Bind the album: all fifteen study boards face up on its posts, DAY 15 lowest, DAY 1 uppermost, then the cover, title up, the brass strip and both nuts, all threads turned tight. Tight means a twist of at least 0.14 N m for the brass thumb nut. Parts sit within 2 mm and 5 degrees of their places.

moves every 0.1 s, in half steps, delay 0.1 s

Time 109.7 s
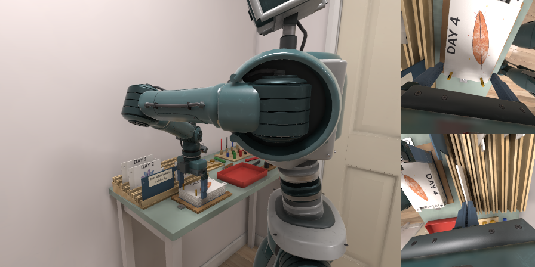C513 R489590492500600501426500567002e551511527 L494607448500600499570500429110e469519385

R500448500 L494440503507500507500
R500420498 L481424512520498522500e493432485
R498400496498500498500 L468418519533496535500e498416484
R491398487491500489500 L462420523538498540500
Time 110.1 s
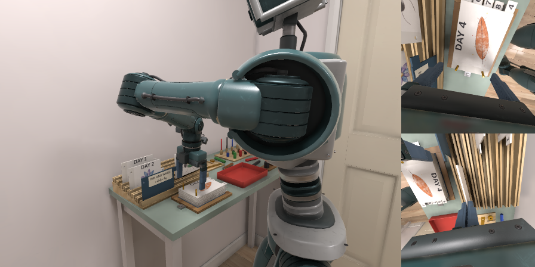C513 R489580492500600501426500567002e553508527 L492596450492599507570511429110e467511383

R480410476482500478500 L462428523540498542500
R467446463471500467500 L460430522540496544500
R460482452464498460500 L460430520540496544500
R458500452462498458500 L462434521538498540500
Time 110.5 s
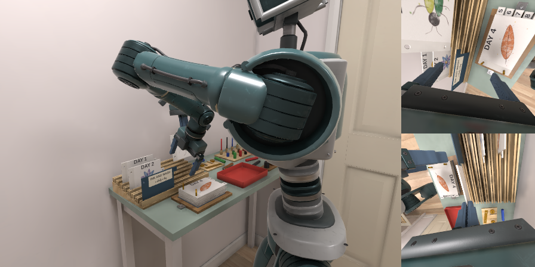C513 R484561485519597484428525565002e540503523 L482577455457582538559557443110e469494380

R462500458465500463500 L466442519533498535500
R473500469474500473500e439512470 L470462519524498526500
R484500480485500485500e462504478 L476484518515498515500
R493500491493500493500 Le503500506
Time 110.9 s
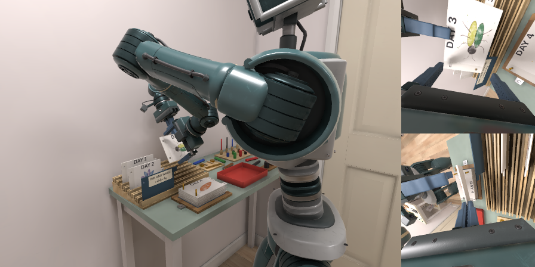C513 R476561477541583463438555555002e525505517 L475567459440560553544580459110e470492380

L496500502502500502500
hold
L500502500
hold
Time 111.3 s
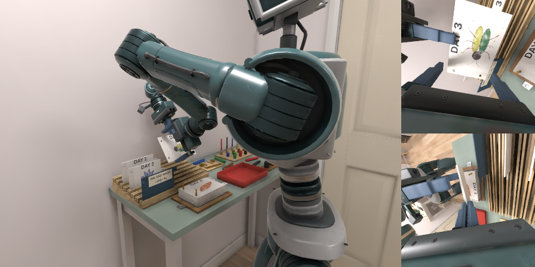C513 R476561477543582461439558554002e525505517 L474567460439558554543581460110e470492381

hold
hold
L491510507
L483518512498500500500
L483518512
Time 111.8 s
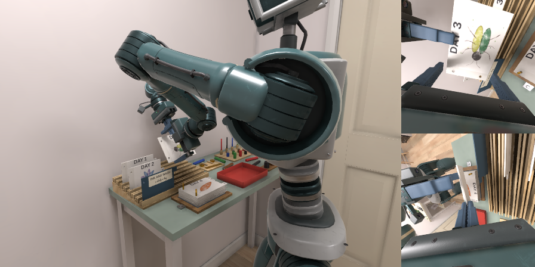C513 R476561477543582461439557554002e525505517 L472569461439559553543581460110e470493381

L487512511500500500488
L493508505
hold
hold
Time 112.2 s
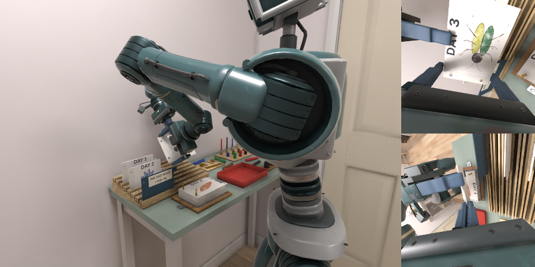C513 R476561477543582461439557554002e525505517 L470571463439559554543581460110e470495382

hold
hold
hold
hold
L500500500500500500491
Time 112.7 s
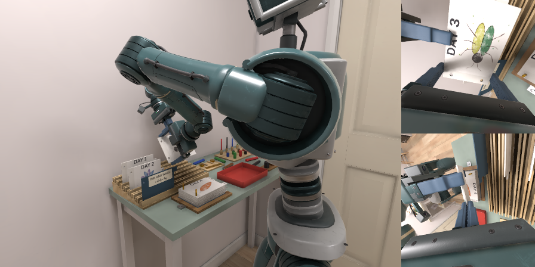C513 R476561477543582461439558554002e525505517 L470571463439559554543581460105e470495382

hold
R500498500500500500515
hold
hold
